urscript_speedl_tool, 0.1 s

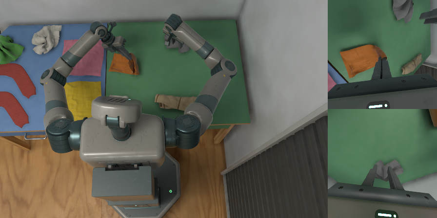R 86 1415 906, 12 98 17, -81 0 58, 40. L -187 1440 831, 51 85 -11, 83 -53 -19, 2. Base. Camera 2357, 1 94 34, 100 -1 0

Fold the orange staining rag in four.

speedl(in_tool([0.000, 0.000, 0.000, 0.00, 0.00, 0.00]), a=5) # right
rq_move(176) # right
speedl(in_tool([0.000, 0.000, 0.000, 0.00, 0.00, 0.00]), a=5) # left
rq_move(251) # left
set_base([0.000, 0.000, 0.00])
